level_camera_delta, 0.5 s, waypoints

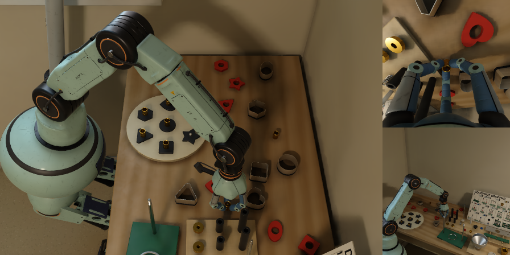R 97 1156 591, 1 100 -10, 85 4 52, 13, tips 0 -14 146, 13 8 146, -13 7 146. Base. Camera 1987, 0 80 60, 100 0 0

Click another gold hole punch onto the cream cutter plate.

R428460666504501500487t500507497i490494495m511494494 B500500500
